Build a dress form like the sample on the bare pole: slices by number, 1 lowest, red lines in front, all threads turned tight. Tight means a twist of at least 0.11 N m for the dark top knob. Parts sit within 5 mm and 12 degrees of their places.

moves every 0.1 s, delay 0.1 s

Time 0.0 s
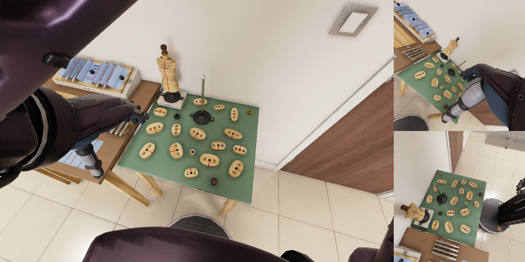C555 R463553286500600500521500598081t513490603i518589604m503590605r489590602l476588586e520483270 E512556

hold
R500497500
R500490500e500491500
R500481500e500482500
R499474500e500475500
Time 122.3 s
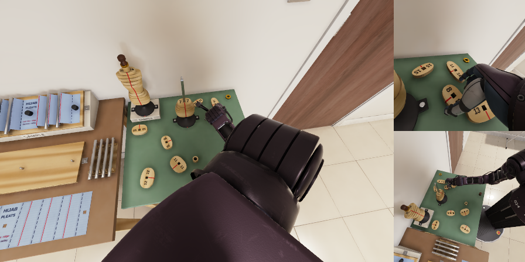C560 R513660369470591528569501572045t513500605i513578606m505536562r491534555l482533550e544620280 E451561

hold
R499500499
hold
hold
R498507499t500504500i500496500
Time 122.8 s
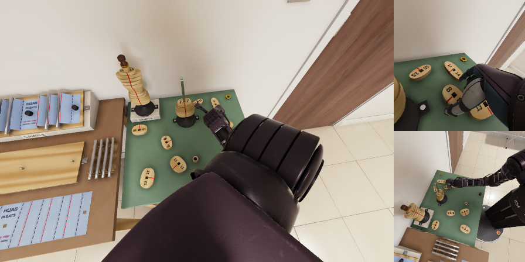C560 R513660368471591530571500570045t513500605i513578606m505536562r491534555l482533550e542620278 E451561

R498514499
R498516499t500504500
R498511499t500504500i500496500
R499506500
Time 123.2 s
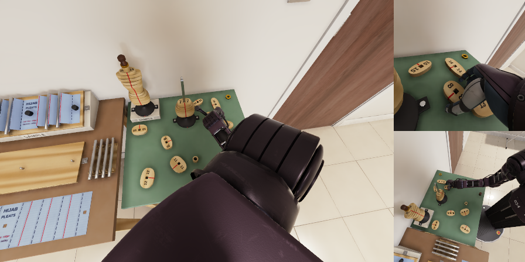C560 R512665368471591530571500570038t513504605i513574606m505536562r491534555l482533550e540621278 E451561

Rt500503500i500496500m500500499
R500500500i500499500m500501500
Rt500504500i500496500m500500499
Rt500510499i500490499m500500498r500500498l501500498
Rt500511499i500488499m500500497
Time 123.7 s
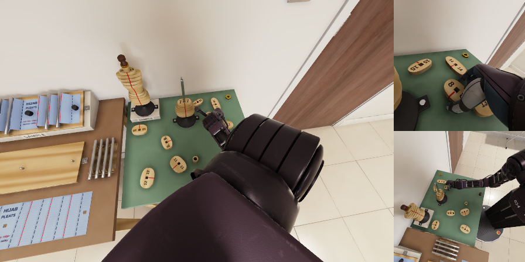C560 R512666368471591530571500570032t513508605i513569606m505537562r491534555l482533550e540621278 E451561

Rt500507500i500495500m500500501r500500501l500500501
Rt500502500i500497500r500500501
Rt501508500i501491499m500499500r500500499l501500500
Rt501514498i502484497m500500497l501500498
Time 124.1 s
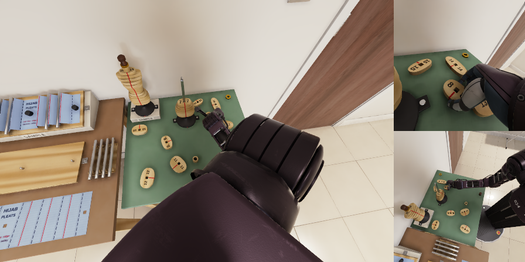C560 R512666368471591530571500570026t513512605i513565605m505537562r492534555l482533550e540621278 E451561

Rm500500497
R499496500t501517497i502484497m500500497r500500498l500500498
R498489500500499500500i501484497m500500497r500500498l500500498
R496476502500495500500t501516497r500500498
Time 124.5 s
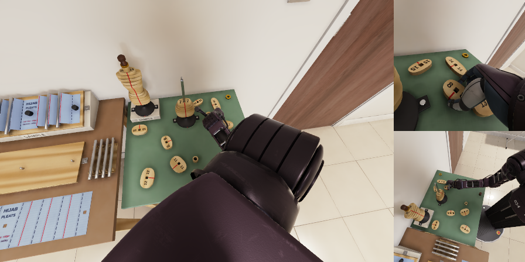C560 R512664368470591530571500570024t513513605i514564605m505536558r492534552l482533547e541621278 E451561

R493461505500488500500m500500497r500500498l500500498e523490514
R489450509500480500500e533483524
R486445512500474500500m500500498r500500498l500501498e537477532
R483443513500471500500e536472538
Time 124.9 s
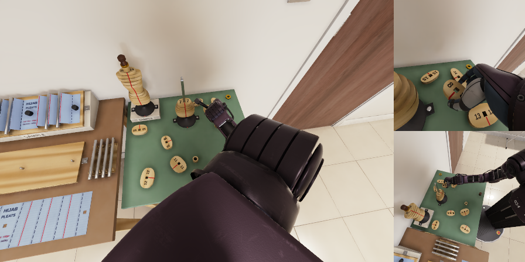C560 R509647371465591523554500584024t513513604i513564605m505536555r492534550l482533545e551616286 E451561

R480443514500469500500
R479443514499469500500m500501499r500501498l500501499
R478442514499470500500
R478441514500471501500
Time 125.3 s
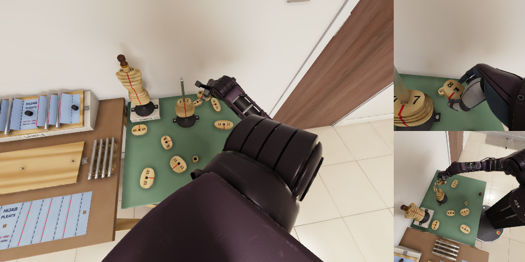C560 R501626376459591507517500599025t513513604i513564605m505537554r492535548l482535544e561603302 E451561

R477440513500472501500e515450546
R477439510500474501500e514443545
R477438506500476500500e507444542
R477444499500477501500m500500499r500501499l500500499
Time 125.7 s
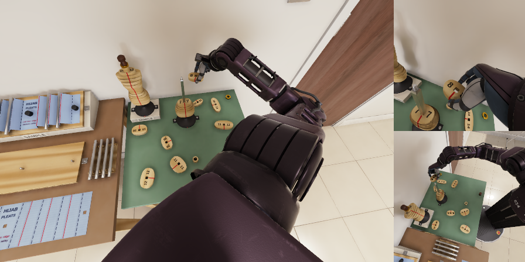C560 R493603379459591493482500598025t513513604i513564605m505537553r492535548l482535543e566583319 E451561

R479454491500479501500
R481470481500481501500
R482488472500483500500
R484502471500485500500
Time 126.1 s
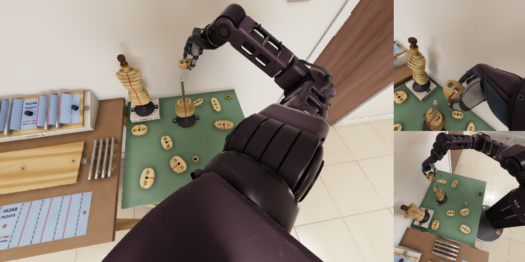C560 R485591373462591482458500591025t513513604i513564605m505537553r492536547l481535542e565575325 E451561

R487508476499489500500
R492508485499493500500
R496505493
hold
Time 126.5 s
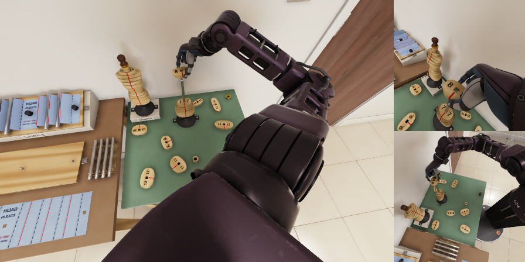C560 R482593367464591478448500585025t513513604i513564605m505537553r492536547l481535542e565576324 E451561

R499500499
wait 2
R499501500500505500500
R498503500500510500500
R498505499500509500500
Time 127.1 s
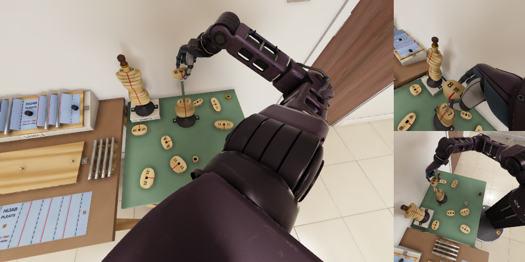C560 R482594367463591480453501588025t513513604i513564605m505537553r492536547l481535542e565577324 E451561

R498506499
R499508499
R500510499
R500513499
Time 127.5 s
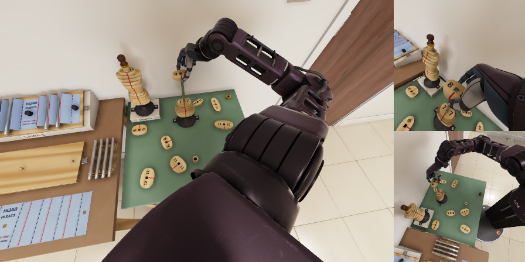C560 R482597367462591481456500590025t513513604i513564605m505537553r492536547l481535542e565578323 E451561

R499515499
R499519499
R499525499
R499538499
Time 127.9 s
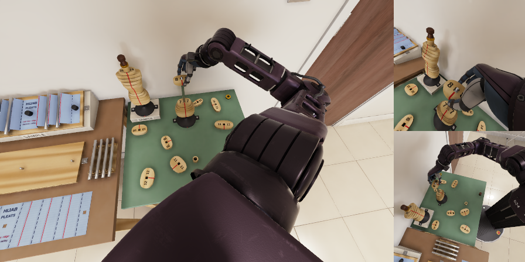C560 R482604367462591481456501590025t513513604i513564605m505537553r492536547l481535542e565582321 E451561

R499548499
R499554499
R500552499
R499541499
